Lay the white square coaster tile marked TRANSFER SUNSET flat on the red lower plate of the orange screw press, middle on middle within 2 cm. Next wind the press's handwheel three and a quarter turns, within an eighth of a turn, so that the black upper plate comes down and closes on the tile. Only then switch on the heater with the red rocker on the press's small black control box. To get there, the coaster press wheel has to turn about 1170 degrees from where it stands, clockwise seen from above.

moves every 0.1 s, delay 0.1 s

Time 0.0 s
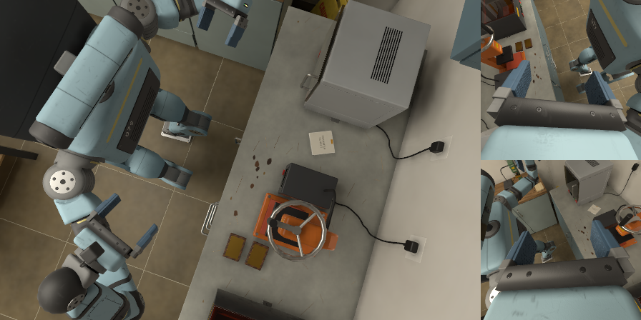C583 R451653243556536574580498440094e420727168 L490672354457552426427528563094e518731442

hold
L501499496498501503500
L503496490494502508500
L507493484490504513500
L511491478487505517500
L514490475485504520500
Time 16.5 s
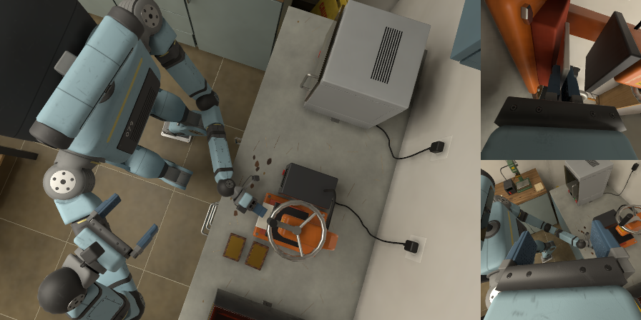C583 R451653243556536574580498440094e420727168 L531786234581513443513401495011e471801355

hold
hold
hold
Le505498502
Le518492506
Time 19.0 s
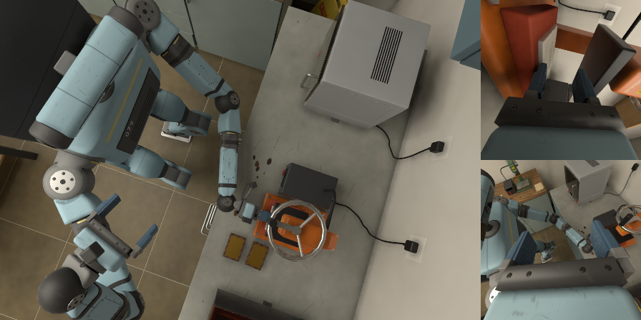C583 R451653243556536574580498440094e420727168 L537781230593514466513401495046e494776345

hold
hold
R508505499500504501497 L490500504
R517511499499508502492 L477499508501500500500
R525517499499511503500 L467497514503501500500e501509513
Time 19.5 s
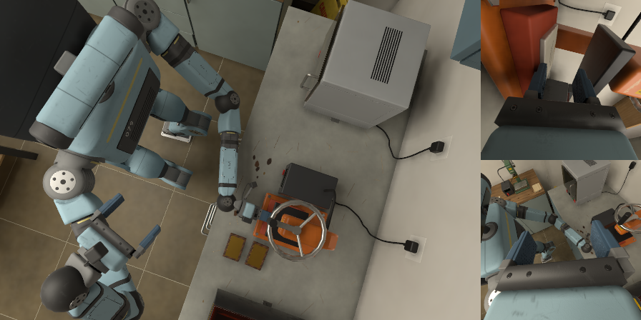C583 R454654243559537572577499437087e420727167 L535781231593514466513401495046e494776346

R531520498499514504495 L463496518506502500497e503509517
R534522497498516505500 L471498520511504499500e507506519
R535523497498517504494 L483499519515506499500
R535523497498517504500 L494498518516507499495
R535524497498517505495 L498499517516507499494
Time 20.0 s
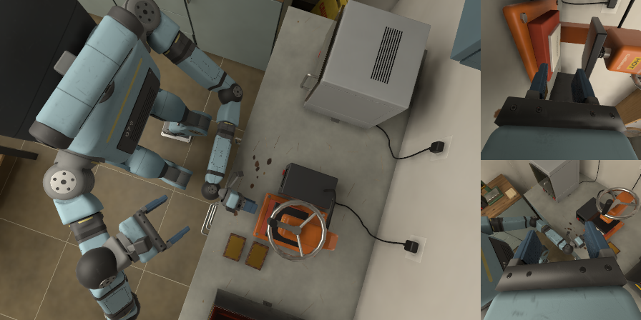C583 R471666242573544552557502418075e416729166 L521780241591519462511404476040e497779355

R535523496499517505500 L500500516517506499500
R534523496499517504495 L502499515517506499497
R534523496498517504500 L503499515516507500500
R535523497498517504494 L503501515516507500496
R535524497498517504500 L504501515517507499500
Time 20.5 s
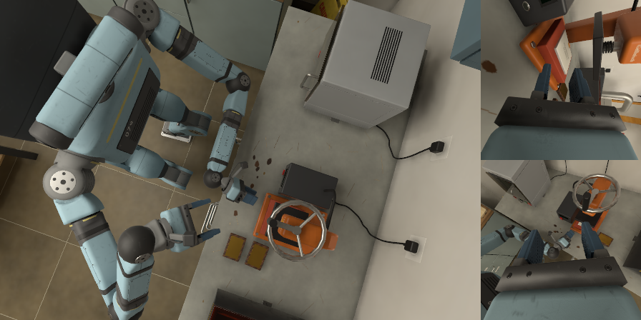C583 R490679239581552525527504404059e419729167 L521779250586530458503416446030e505775365

R535524496498517505495 L505502516517506499497
R535525496499517505500 L506503516516506499500e514484515
R537526496499517504494 L507504517516507499496
R538528495498516504500 L508504517516507500500
R536527495498515504500 L509506517517506500495
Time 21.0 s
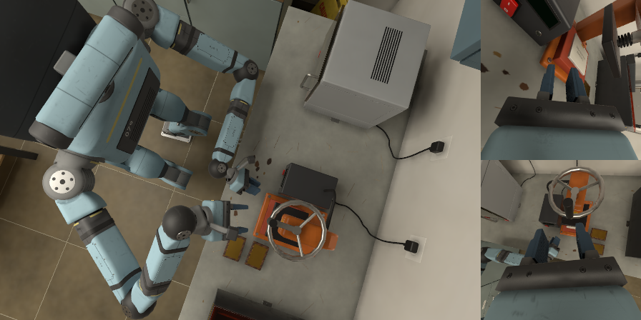C583 R511693236580560498496502400048e429729172 L525781259581541459492437422023e513767373

R528521496499512503500 L510506517517506499500
R519515497499508502500 L511507518516507499495
R510508498499504501500 L512508518516507500500
R504502499500502500497 L513509519516507500496
R501500500500501500497 L513510519517507499500
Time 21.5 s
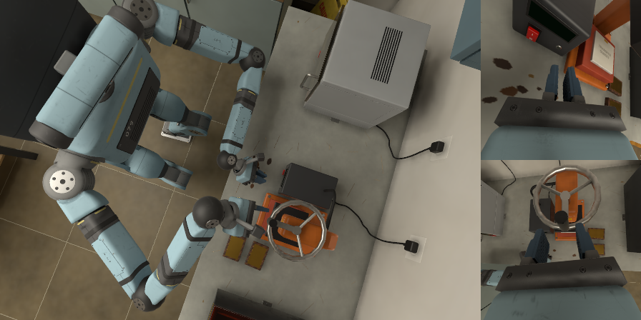C583 R522702234576563484479500402048e436731177 L531785269577552464480465408007e519760382

L514510519517506499500
L514510519516506499500
L513510518515506499493
L511508514512505500500
L508505509508503500500
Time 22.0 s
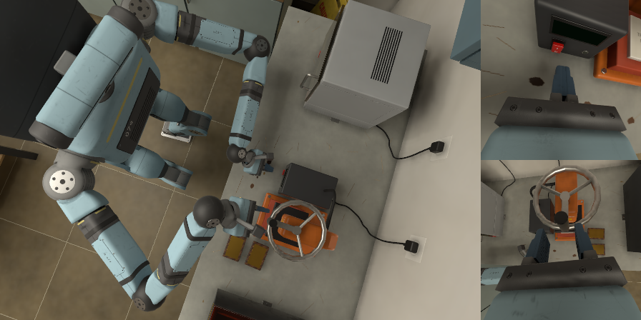C583 R522702234576563484479500402045e436730177 L539791279575560472468494405000e523752389

L504502505505502500500
L501501502
hold
hold
R505506498
R510512497
